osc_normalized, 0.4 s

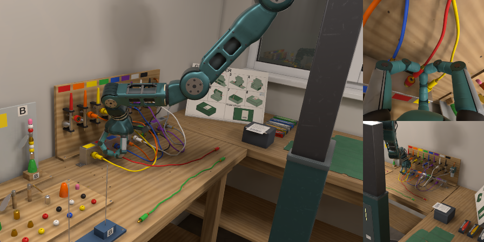R 501 144 879, 6 12 -99, -5 99 11, 9, tips 0 -17 136, 9 5 135, -10 6 136. Base. Camera -167 1000 1403, 42 -85 -32, -88 -47 10

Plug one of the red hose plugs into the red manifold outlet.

[0.086, -0.010, 0.003, -0.002, 0.000, 0.015, 1.00, 0.000, 0.000, 0.000, 0.000, 0.000, 0.000, 0.000, 0.000, 0.000, 0.000, 0.000, 0.000]
